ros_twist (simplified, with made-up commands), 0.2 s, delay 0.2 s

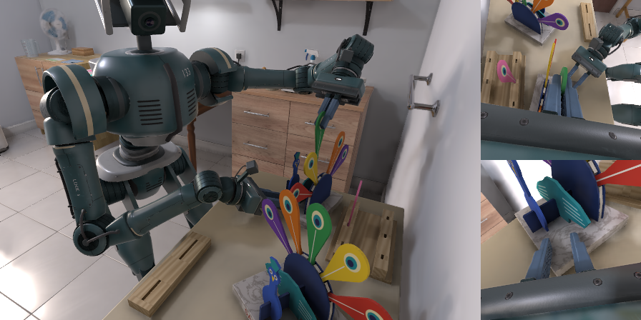R 417 119 34, 39 83 -40, 90 -43 0, 28. L 470 190 250, 5 -70 -71, -100 -7 0, 3. Base. Camera 797 -423 506, -61 63 -47, 71 70 1

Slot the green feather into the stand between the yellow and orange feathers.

right_twist: {linear: {x: 0.000, y: 0.000, z: 0.000}, angular: {x: 0.00, y: 0.00, z: 0.00}}
right_gripper: {position: 0.028}
left_twist: {linear: {x: 0.044, y: 0.001, z: -0.016}, angular: {x: 0.00, y: 0.00, z: 0.00}}
left_gripper: {position: 0.000}
cmd_vel: {linear: {x: 0.000, y: 0.000}, angular: {z: 0.00}}
